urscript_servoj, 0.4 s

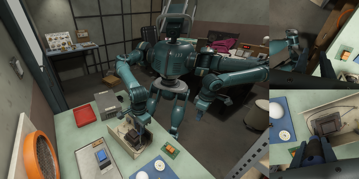R joints 98 0 -102 49 -76 86 -109, 574 2 164, 0 1 -100, -41 -91 -1, 32. L joints 117 62 -115 124 -80 83 133, 369 253 172, -1 0 -100, 97 -26 -1, 26. Torso joints 373. Base. Camera 925 177 662, -73 -40 -56, -46 89 -3
servoj([1.7079, -0.0033, -1.7802, 0.8479, -1.3185, 1.4987, -1.8951]) # right
rq_move(180) # right
servoj([2.0393, 1.0877, -2.0003, 2.1584, -1.3913, 1.4528, 2.3222]) # left
rq_move(195) # left
set_torso([0.373])
set_base([0.000, 0.000, 0.0000])

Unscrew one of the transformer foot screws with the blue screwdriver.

servoj([1.6994, -0.0038, -1.7411, 0.8498, -1.3544, 1.5225, -2.5241]) # right
rq_move(255) # right
servoj([2.0403, 1.0889, -2.0001, 2.1601, -1.3912, 1.4532, 2.3228]) # left
set_base([0.000, 0.000, 0.0001])
